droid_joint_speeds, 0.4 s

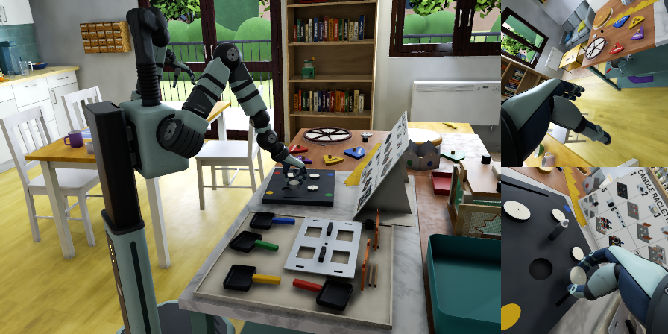R joints 144 -11 -11 132 -1 22 24, 453 -258 920, 0 0 -100, 93 -36 0, 32, tips 13 14 105, 20 59 105, 6 59 105, -8 36 47. L joints 160 -7 -86 110 -78 -31 -15, 346 424 1200, 0 0 -100, -100 0 0, 81, tips 13 10 103, 18 -89 104, 3 -89 105, -11 -90 102. Torso joints 719. Base. Camera -368 -1379 1518, 46 81 -36, 86 -51 -5

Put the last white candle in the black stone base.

[-0.07, 0.10, 0.43, -0.05, 0.31, 0.08, -0.07, 0.79, 0.000, 0.000, 0.000, 0.000, 0.000, 0.000, 0.000, 0.000, 0.000, 0.000, 0.000, 0.000, 0.00, 0.00, 0.00, 0.01, 0.00, 0.00, -0.01, 0.00, 0.000, 0.000, 0.000, 0.000, 0.000, 0.000, 0.000, 0.000, 0.000, 0.000, 0.000, 0.000, 0.002, 0.000, 0.000, 0.000]
